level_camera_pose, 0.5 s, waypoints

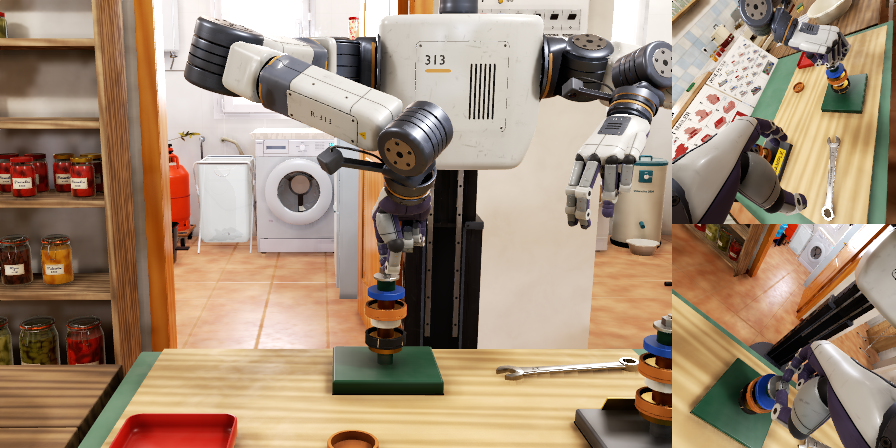R 74 260 938, 1 100 0, -7 1 100, 5, tips 18 33 107, 18 60 109, 6 45 63, -10 42 56, -22 42 51. L 361 177 958, 0 100 0, 69 0 72, 77, tips 15 -1 124, 24 -92 125, 6 -93 125, -10 -40 66, -22 -39 60. Base. Camera 423, 0 20 98, 100 0 0
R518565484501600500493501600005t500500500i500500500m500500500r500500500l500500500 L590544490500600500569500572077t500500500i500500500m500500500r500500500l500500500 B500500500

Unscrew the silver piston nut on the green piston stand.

R518565485500600500414500550000t503522485i505478485m500499501 L590544489500600500569500572077
